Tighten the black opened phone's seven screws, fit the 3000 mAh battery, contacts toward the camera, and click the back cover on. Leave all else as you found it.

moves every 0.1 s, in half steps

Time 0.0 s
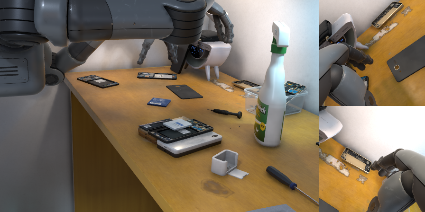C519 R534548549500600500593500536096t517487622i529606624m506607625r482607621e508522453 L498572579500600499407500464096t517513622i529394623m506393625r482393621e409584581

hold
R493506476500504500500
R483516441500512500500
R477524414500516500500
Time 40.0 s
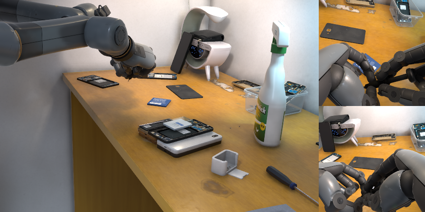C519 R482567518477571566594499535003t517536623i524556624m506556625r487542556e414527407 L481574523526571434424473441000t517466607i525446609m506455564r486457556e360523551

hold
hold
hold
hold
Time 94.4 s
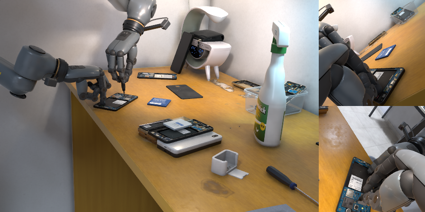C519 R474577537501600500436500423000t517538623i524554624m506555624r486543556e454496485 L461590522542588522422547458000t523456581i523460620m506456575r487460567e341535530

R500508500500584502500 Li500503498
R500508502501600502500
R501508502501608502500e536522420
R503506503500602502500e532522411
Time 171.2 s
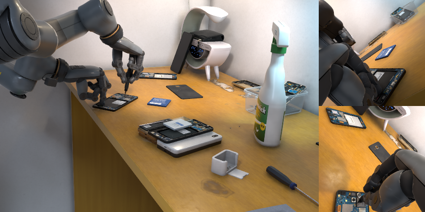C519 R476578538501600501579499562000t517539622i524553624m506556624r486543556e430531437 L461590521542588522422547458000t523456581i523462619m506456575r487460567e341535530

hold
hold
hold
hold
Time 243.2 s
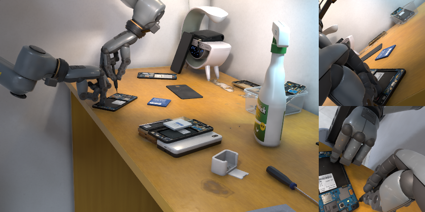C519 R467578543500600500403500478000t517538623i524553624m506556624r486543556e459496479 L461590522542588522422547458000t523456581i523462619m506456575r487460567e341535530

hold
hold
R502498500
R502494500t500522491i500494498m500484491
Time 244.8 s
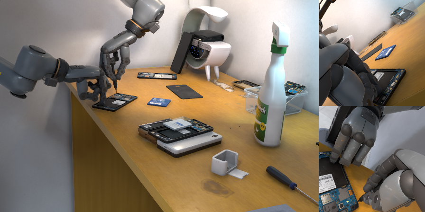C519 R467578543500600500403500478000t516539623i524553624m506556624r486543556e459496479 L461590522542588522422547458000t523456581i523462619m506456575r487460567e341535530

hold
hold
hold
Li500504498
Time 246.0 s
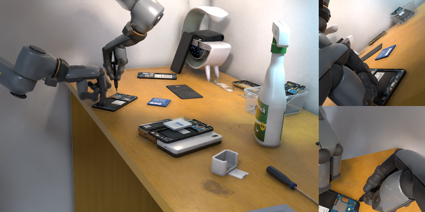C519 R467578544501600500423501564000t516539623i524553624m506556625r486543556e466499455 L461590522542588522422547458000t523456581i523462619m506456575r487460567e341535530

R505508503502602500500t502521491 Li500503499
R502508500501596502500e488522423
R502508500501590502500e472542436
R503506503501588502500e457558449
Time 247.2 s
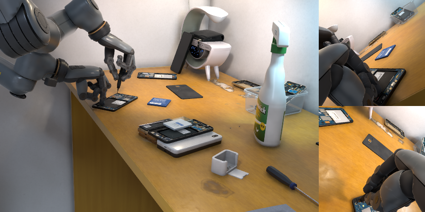C519 R470578544500600501597500523000t514539622i524551623m506558625r486543556e432530447 L461590521542588522422547458000t523456581i523462619m506456575r487460567e341535530

R499508498498586500500e479500571
R500508500498544500500
Rt507522491i500499500m500480489 Li500502500
hold
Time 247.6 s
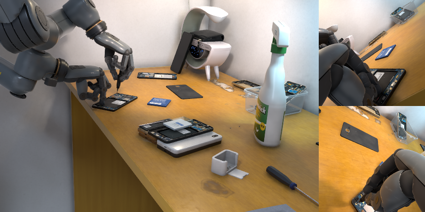C519 R470578544500600500600500494000t513539622i524550623m506558625r486543556e429530457 L461590521542588522422547458000t523456581i523462619m506456575r487460567e341535530

Li500502499
R500508500
Rt508522491i500498499 Li500502498
Li500502499
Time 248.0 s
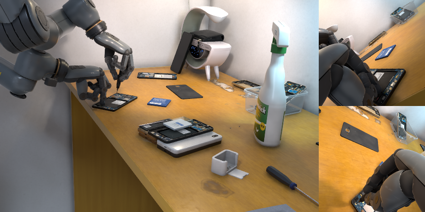C519 R470578544500600500600500494000t514539622i524551623m506558625r486543556e429530457 L461590522542588522422547458000t523456581i523461619m506456575r487460567e341535530

hold
hold
hold
hold
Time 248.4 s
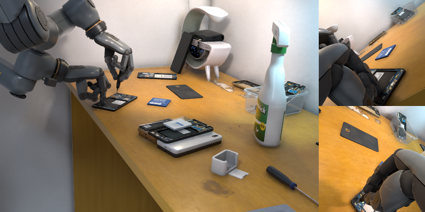C519 R469578544500600500600500494000t515539622i524552624m506558625r486543556e429530457 L461590521542588522422547458000t523456581i523461620m506456575r487460567e341535530

hold
hold
R500496500
R502486500500496500500
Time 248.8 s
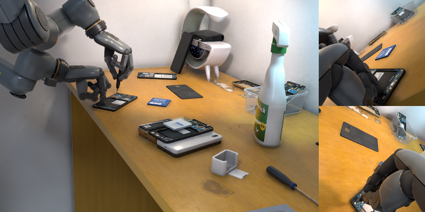C519 R469577544500600500600500495000t518539623i524554624m506556624r486543556e429530457 L461590521542588522422547458000t523456581i523461620m506456575r487460567e341535530

R504484501500476500500t505519492m500483491
R504492501500452500500t502513495m500488494
R508494500500422500500t499515494i499491496m500492496e547486431
R512494501500400500500t498516493i499489495m500492496e566470415 Li500502499
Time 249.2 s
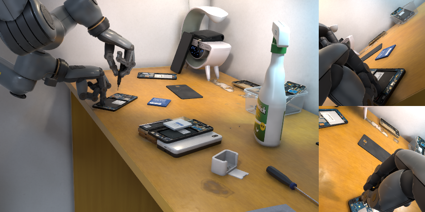C519 R470575544501600500593500537000t521539623i524556625m506554624r486543556e435529448 L461590522542588522422547458000t523456581i523461620m506456575r487460567e341535530

R515494497500388500500t498519492i499488495m500491495e576454415
R518494494500386502500t499521490i499487494m500489494e581438427
R520494493501390502500t500522490m500488494e587422447
R520496493501394502500 Li500502499
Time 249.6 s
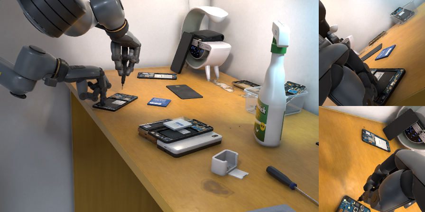C519 R473574543500600499536501593000t520540622i524555624m506555624r486543556e452517433 L461590521542588522422547458000t523456581i523461620m506456575r487460567e341535530

R523498491502402500500
R523500491502412500500
R521500491500418502500
R520500493500420502500e530458546
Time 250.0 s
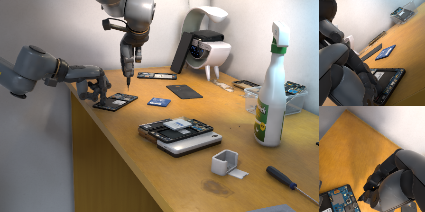C519 R477574540501600499472501596000t520540622i524555624m506555625r486543556e466499435 L461590521542588522422547458000t523456581i523460620m506456575r487460567e341535530

R518500494500420502500
R516504494500414502500 Li500502499
R516506494500402502500
R514506493500390502500
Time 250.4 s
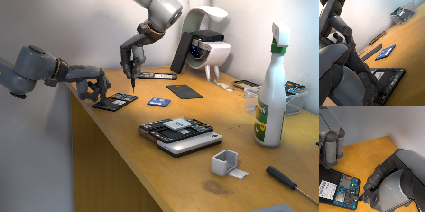C519 R481575539501600500425500566000t520540622i524555624m506555625r486543556e468497450 L461590521542588522422547458000t523456581i523460620m506456575r487460567e341535530

R512508495498384500500
R507506496498398500500
R502502499498442501500
R500500498498480501500
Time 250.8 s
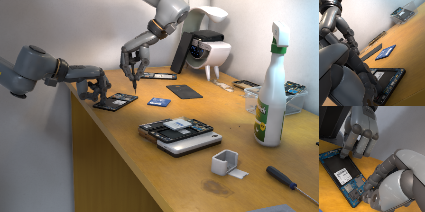C519 R482576538499600501400499504000t520540622i524555624m506555625r486543556e463495473 L461590522542588521422547458000t523456581i523460620m506456575r487460567e341535530

Rt499517492i499490496m500489494 Li500502499
R502500499498500500500t499514494i499492497m500491495
hold
hold
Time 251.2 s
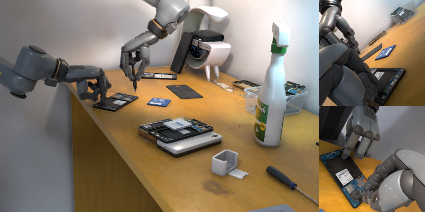C519 R482576537500600500400500503000t520539622i524555624m506555624r486543556e462495474 L461590522542588522422547458000t523456581i523460620m506456575r487460567e341535530

R501502502
R501502502
hold
hold
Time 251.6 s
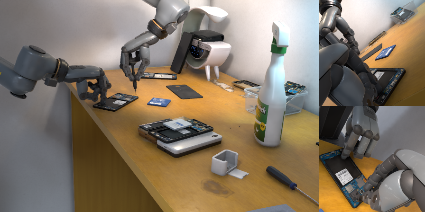C519 R482576538500600500400500504000t520539622i524555624m506555624r486543556e462495474 L461590521542588522422547458000t523456581i523460620m506456575r487460567e341535530

hold
hold
hold
hold
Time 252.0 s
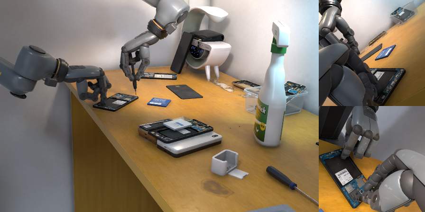C519 R482576538500600500400500503000t520539622i524555624m506555624r486543556e462495474 L461590521542588522422547458000t523456581i523460620m506456575r487460567e341535530

hold
hold
hold
hold
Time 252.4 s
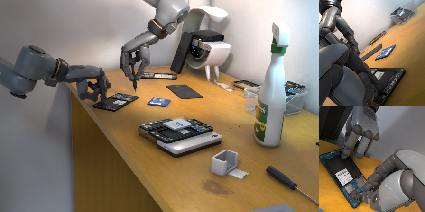C519 R482576538500600500400500504000t520539622i524555624m506555624r486543556e462495474 L461590521542588522422547458000t523456581i523460620m506456575r487460567e341535530

hold
R500504508
R499506514
Li500503498
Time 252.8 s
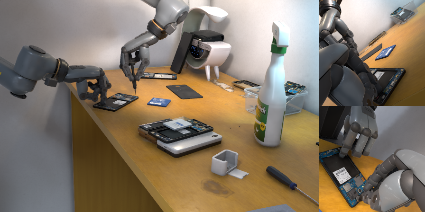C519 R482577539500600500400500504000t520539622i524555624m506555624r486543556e461495477 L461590521542588522422547458000t523456581i523460620m506456575r487460567e341535530

hold
R502504500
R500508502
R499508504 Li500504498
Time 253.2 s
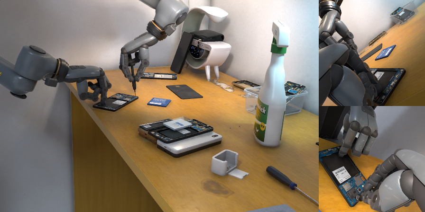C519 R482577539500600500400500503000t520539622i524555624m506555624r486543556e460495478 L461590522542588522422547458000t524456581i523460620m506456575r487460567e341535530

R500508502
Rm500490494 Li500505498
hold
R502502500
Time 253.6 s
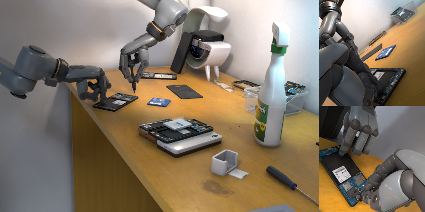C519 R481578540500600500400500503000t520539622i524555624m506555624r486543556e460495478 L461590521542588522422547458000t523456581i523460620m506456575r487460567e341535530

hold
hold
hold
Li500504498
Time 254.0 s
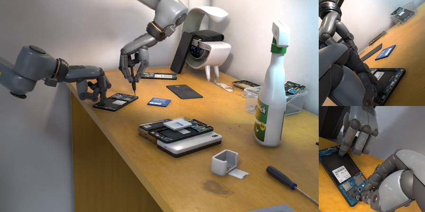C519 R481578540500600500400500503000t520539622i524555624m506555624r486543556e460495479 L461590521542588522422547458000t523456581i523460620m506456575r487460567e341535530

hold
hold
Li500503498
hold
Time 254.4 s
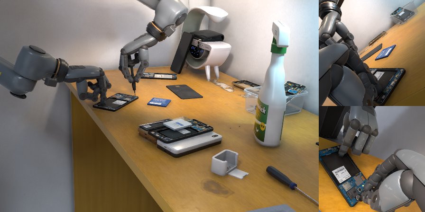C519 R481578540500600500400500503000t520539622i524555624m506555624r486543556e460495479 L461590521542588522422547458000t523456581i523460620m506456575r487460567e341535530

hold
R502494500
R502486500
R503486497
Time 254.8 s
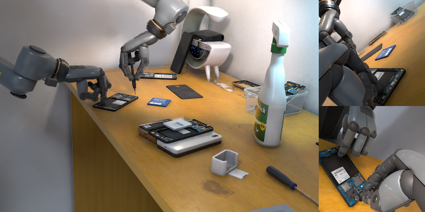C519 R481576540500600500400500503000t520539622i524555624m506555624r486543556e461495477 L461590522542588522422547458000t523456581i523460620m506456575r487460567e341535530

R506496493
R505504495500500500500
R502510500 Li500504498
R500512500
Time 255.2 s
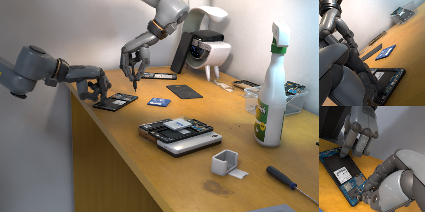C519 R482577539500600500400500504000t520539622i524555624m506555624r486543556e461495476 L461590522542588522422547458000t523456581i523460620m506456575r487460567e341535530

R500510500
R502506500
R501504502
R502504500
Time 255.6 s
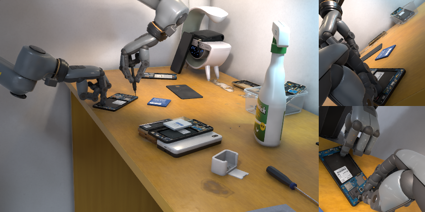C519 R482578539500600500400500503000t520539622i524555624m506555624r486543556e460495477 L461590522542588522422547458000t523456581i523460620m506456575r487460567e341535530

Li500504498
hold
R502502500
hold
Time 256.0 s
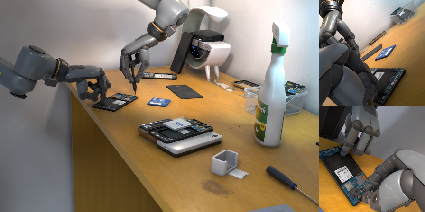C519 R482578539500600500400500503000t520539622i524555624m506555624r486543556e460495477 L461590521542588522422547458000t523456581i523461620m506456575r487460567e341535530

hold
hold
hold
hold
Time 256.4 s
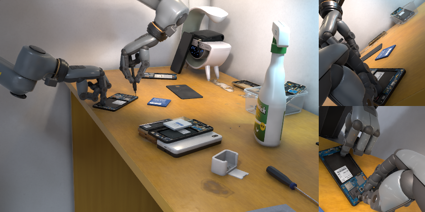C519 R482578539500600500400500503000t520539622i524555624m506555624r486543556e460495477 L461590521542588522422547458000t523456581i523461620m506456575r487460567e341535530

hold
hold
hold
hold
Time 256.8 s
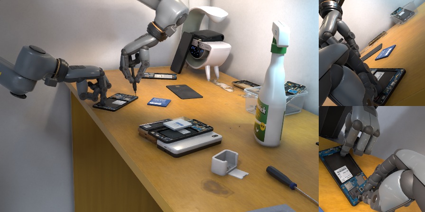C519 R482578539500600500400500503000t520539622i524555624m506555624r486543556e460495477 L461590521542588522422547458000t523456581i523461620m506456575r487460567e341535530

R502498500
R502494500
R502494500
R500498500
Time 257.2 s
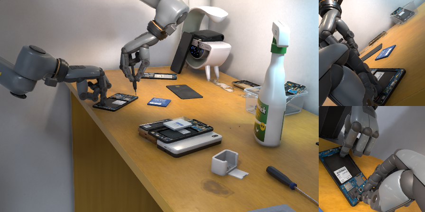C519 R482577539500600500400500503000t520539622i524555624m506555624r486543556e461495476 L461590521542588522422547458000t523456581i523461620m506456575r487460567e341535530

R500504500
R502506500
R502506500
R502506500
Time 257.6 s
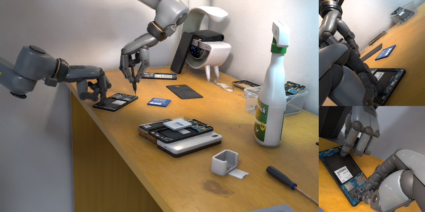C519 R482578539500600500400500503000t520539622i524555624m506555624r486543556e460495477 L461590522542588522422547458000t523456581i523461620m506456575r487460567e341535530

hold
Rt499516494m500489494
hold
Rt499515495i499493498
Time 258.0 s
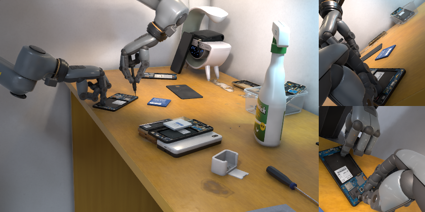C519 R482578539500600500400500503000t519539622i524555624m506555624r486543556e460495477 L461590521542588522422547458000t523456581i523461620m506456575r487460567e341535530

Li500503498
Rt500516493i499492497
Rt500519492i499491496m500487493
Rt500521490i499489495m500486492
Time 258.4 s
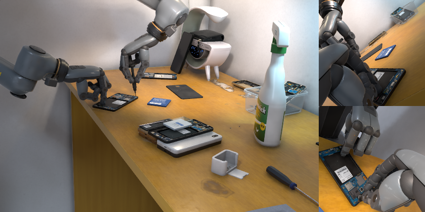C519 R482578539500600500400500503000t519539623i524555624m506555624r486543556e460495477 L461590522542588522422547458000t523456581i523461620m506456575r487460567e341535530

Rt501522490 Li500504498
Rt499515494i499493497m500489494
Rt499514494
Li500504498
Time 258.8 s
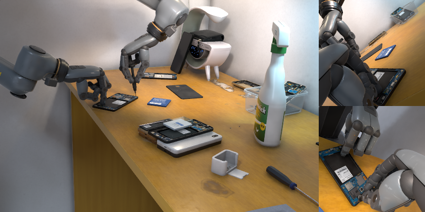C519 R482578539500600500400500503000t519539622i524555624m506555624r486543556e460495477 L461590522542588522422547458000t524456581i523461620m506456575r487460567e341535530

R501502502500514500500
R503504503500542500500e524506450 Li500504498
R507506504500572500500t500516494
R508506502500596500500t500519492i499491497m500487493
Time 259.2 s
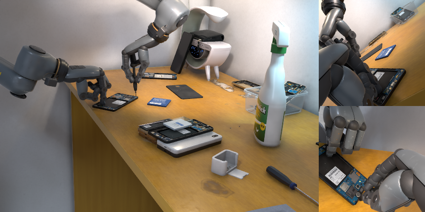C519 R482578540501600499408501540000t519539622i524555624m506555624r486543556e464496467 L461590522542588522422547458000t523456581i523461620m506456575r487460567e341535530

R510506502501608502500t501521491i499490496m500486492e521514376
R510506500502608500500t501522490i499489496e513504384
R508506500502592500500e507498409
R504506501503554503500
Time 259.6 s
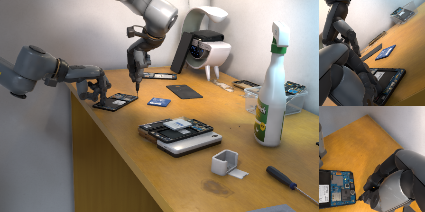C519 R484578539500600499456501590000t520540622i524555624m506555624r486543556e468497444 L461590521542588522422547458000t523456581i523461620m506456575r487460567e341535530

hold
hold
hold
hold
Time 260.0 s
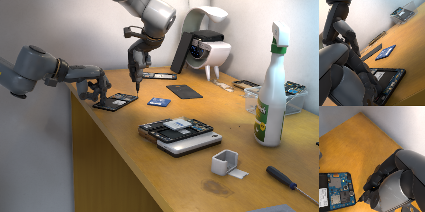C519 R484578540500600500459500591000t520540622i524555624m506555624r486543556e468498442 L461590521542588522422547458000t523456581i523461620m506456575r487460567e341535530

hold
hold
hold
hold
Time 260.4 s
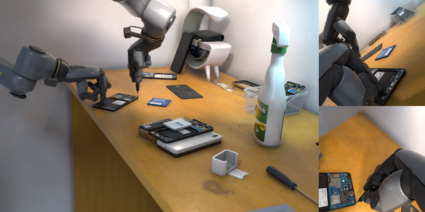C519 R484578540500600500459500591000t520540622i524555624m506555624r486543556e468498442 L461590521542588522422547458000t523456581i523461620m506456575r487460567e341535530

hold
hold
hold
R502494500
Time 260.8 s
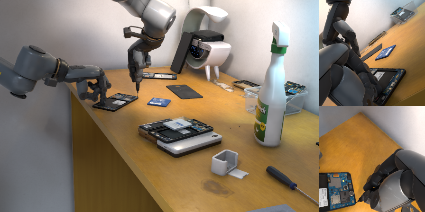C519 R484578540500600500459499591000t520540622i524555624m506555624r486543556e468498442 L461590521542588522422547458000t523456581i523461620m506456575r487460567e341535530

R502484500500498500500
R502482500500482498500t500518492i499490496m500487493
R498492500500462500500t499514495i499493497m500489494
R495498503498440500500
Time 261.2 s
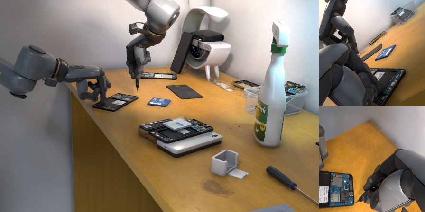C519 R484575539500600500447500585000t520539622i524555624m506555624r486543556e468497444 L461590521542588522422547458000t523456581i523461620m506456575r487460567e341536530

R497498503498424500500t500515494i499492497m500488494
R495500503500416500500t500519492i499491497m500487493
R496504501500414500500t501521490i499490496m500486492
R496506499498414500500t501522490i499489496m500485492 Li500503498
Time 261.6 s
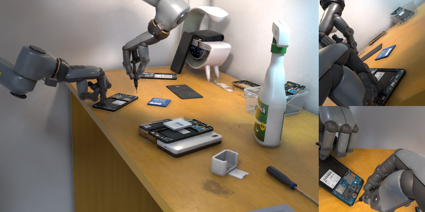C519 R482576539500600501406500533000t520540622i524555624m506555624r486543556e466496462 L461590521542588522422547458000t523456581i523461620m506456575r487460567e341536530

R497506497498420500500
R498502500498448500500
hold
Rt500519492i499491496m500487492
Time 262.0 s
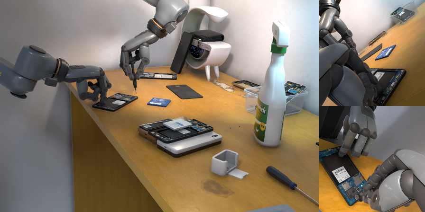C519 R482576539500600500400500503000t520539622i524554625m506555624r486543556e461494476 L461590522542588522422547458000t523456581i523461619m506456575r487460567e341535530

Rt499514494i499493497m500489493
Li500504498
Rm500489494
hold
